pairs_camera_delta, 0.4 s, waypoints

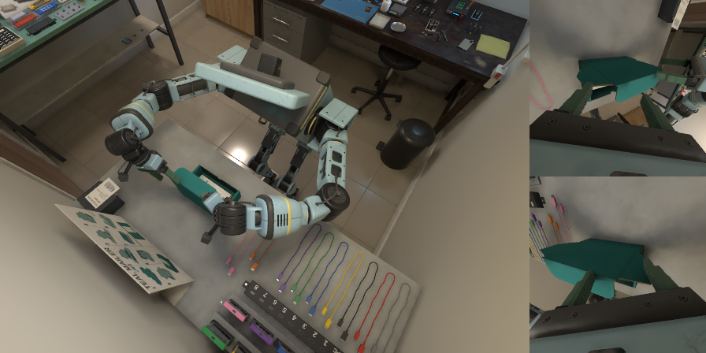R -354 8 940, 39 54 74, -85 -9 52, 86. L -174 97 850, -44 -6 89, -55 -77 -33, 85. Base. Camera 1883, -1 -44 -90

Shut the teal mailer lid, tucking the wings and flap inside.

R: position x=-1 y=+5 z=+8 rotation rx=+1.1 ry=-1.5 rz=+0.8 grip=-1 | L: position x=-24 y=-3 z=+14 rotation rx=-12.6 ry=+11.7 rz=-0.5 | base forward=+0 left=+0 turn_left=+0.0
